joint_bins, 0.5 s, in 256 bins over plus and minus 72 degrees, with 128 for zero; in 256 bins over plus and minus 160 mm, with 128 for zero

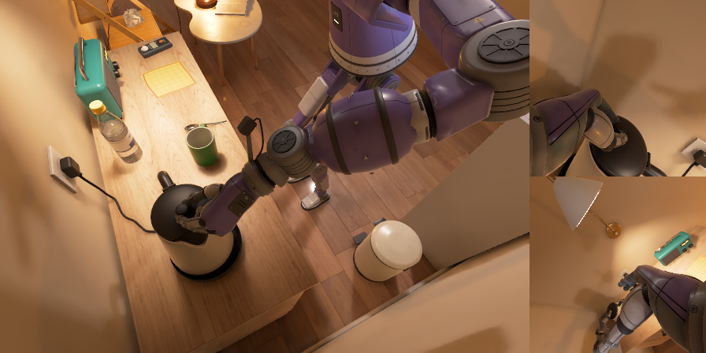R joints 131 43 -42 135 -93 90 -17, 346 -8 606, 27 93 -24, 84 -35 -43, 96, tips 15 -12 123, 21 106 124, 4 106 125, -13 107 122. L joints -45 107 42 103 3 -26 169, 608 367 238, 65 -53 -54, -64 -77 -1, 3, tips 17 -34 124, 16 -59 125, 6 -44 66, -10 -40 59. Torso joints 455. Camera 563 618 702, -21 -47 -86, -90 44 -1

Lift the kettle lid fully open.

128 128 128 128 128 128 128 255 128 128 128 128 128 128 128 128 128 128 128 128 134 132 128 137 143 105 101 0 128 127 128 128 128 128 128 128 128 128 126 127 128
